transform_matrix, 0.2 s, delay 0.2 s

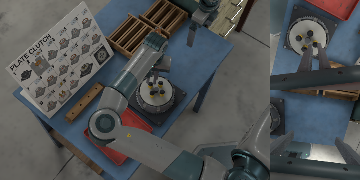R 512 -246 977, 0 0 -100, 0 -100 0, 128. L 549 25 910, 0 1 -100, 86 51 0, 16. Camera 191 574 2140, 28 -34 -90, -77 -63 0
right matrix: 1.000 -0.001 -0.002 0.512 -0.001 -1.000 0.001 -0.246 -0.002 -0.001 -1.000 0.977; gripper: 0.128
left matrix: -0.514 0.858 0.000 0.549 0.858 0.514 0.005 0.025 0.005 0.003 -1.000 0.910; gripper: 0.016

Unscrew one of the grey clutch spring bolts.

right matrix: 1.000 0.000 -0.001 0.512 0.000 -1.000 0.000 -0.246 -0.001 0.000 -1.000 0.978
left matrix: -0.514 0.858 0.002 0.549 0.858 0.514 0.000 0.024 -0.001 0.002 -1.000 0.905
